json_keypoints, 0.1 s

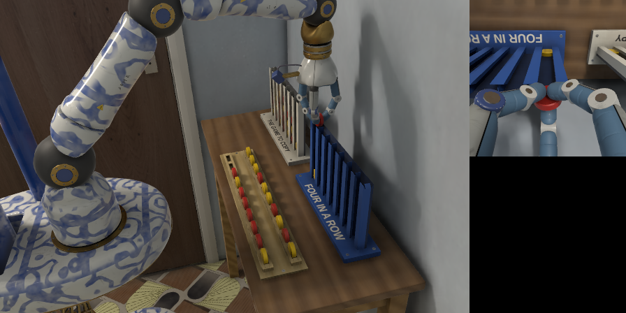R 607 85 959, 1 0 -100, 50 86 1, 9, tips 0 -11 145, 9 3 144, -14 9 147. Base. Camera 287 -728 1425, 12 83 -54, 98 -20 -9
{"arm": {"points": [605.4, 85.3, 1079.0, 599.4, 72.9, 959.0, 614.1, 97.9, 959.1], "thumb": [0.0, -10.7, 145.1], "index": [9.3, 2.8, 143.5], "middle": [-14.3, 9.4, 146.9]}, "base": [0.0, 0.0, 0.000]}

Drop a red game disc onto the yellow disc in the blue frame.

{"arm": {"points": [605.4, 85.4, 1077.4, 598.5, 71.2, 957.3, 615.1, 99.7, 957.5], "thumb": [0.0, -13.7, 145.1], "index": [10.8, 3.9, 143.4], "middle": [-16.3, 10.4, 145.9]}, "base": [0.1, 0.0, 0.000]}
